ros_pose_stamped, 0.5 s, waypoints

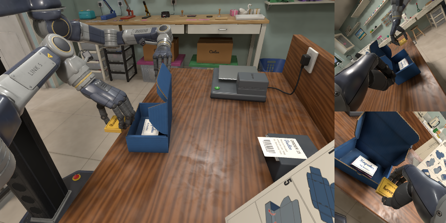R 387 -86 121, 0 0 -100, 100 0 0, 45, tips 15 15 124, 21 75 125, 4 75 125, -13 75 121, -28 71 109. L 476 202 134, 0 -47 -88, 0 88 -47, 0, tips 14 -39 124, 21 -48 125, 4 -49 125, -13 -51 122, -28 -90 109. Base. Camera 589 -541 448, -10 84 -54, 100 9 -4
right_pose: {position: {x: 0.3874, y: -0.0864, z: 0.1207}, orientation: {x: -0.707, y: -0.707, z: 0.000, w: 0.000}}
right_gripper: {position: 0.0447}
right_thumb: {thumb_x: 0.0148, thumb_y: 0.0155, thumb_z: 0.1244}
right_index: {index_x: 0.0212, index_y: 0.0754, index_z: 0.1254}
right_middle: {middle_x: 0.0042, middle_y: 0.0749, middle_z: 0.1251}
right_ring: {ring_x: -0.0126, ring_y: 0.0745, ring_z: 0.1212}
right_little: {little_x: -0.0276, little_y: 0.0705, little_z: 0.1092}
left_pose: {position: {x: 0.4755, y: 0.2020, z: 0.1341}, orientation: {x: -0.001, y: 0.971, z: -0.241, w: 0.001}}
left_gripper: {position: 0.0000}
left_thumb: {thumb_x: 0.0138, thumb_y: -0.0390, thumb_z: 0.1236}
left_index: {index_x: 0.0214, index_y: -0.0482, index_z: 0.1249}
left_middle: {middle_x: 0.0045, middle_y: -0.0494, middle_z: 0.1247}
left_ring: {ring_x: -0.0126, ring_y: -0.0510, ring_z: 0.1216}
left_little: {little_x: -0.0281, little_y: -0.0901, little_z: 0.1089}
base: {forward: 0.0000, left: 0.0000, turn_left: 0.000}

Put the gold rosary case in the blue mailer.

right_pose: {position: {x: 0.4252, y: 0.0055, z: 0.1064}, orientation: {x: -0.705, y: -0.709, z: -0.001, w: 0.001}}
right_gripper: {position: 0.0298}
right_thumb: {thumb_x: 0.0147, thumb_y: 0.0365, thumb_z: 0.1204}
right_index: {index_x: 0.0210, index_y: 0.0643, index_z: 0.1234}
right_middle: {middle_x: 0.0044, middle_y: 0.0681, middle_z: 0.1233}
right_ring: {ring_x: -0.0125, ring_y: 0.0724, ring_z: 0.1211}
right_little: {little_x: -0.0275, little_y: 0.0704, little_z: 0.1092}
left_pose: {position: {x: 0.4755, y: 0.2026, z: 0.1337}, orientation: {x: -0.001, y: 0.971, z: -0.241, w: 0.001}}
left_gripper: {position: 0.0003}
left_thumb: {thumb_x: 0.0149, thumb_y: -0.0421, thumb_z: 0.1225}
left_index: {index_x: 0.0213, index_y: -0.0502, index_z: 0.1249}
left_middle: {middle_x: 0.0037, middle_y: -0.0490, middle_z: 0.1242}
left_ring: {ring_x: -0.0127, ring_y: -0.0512, ring_z: 0.1217}
left_little: {little_x: -0.0278, little_y: -0.0902, little_z: 0.1090}
base: {forward: 0.0001, left: 0.0000, turn_left: 0.000}
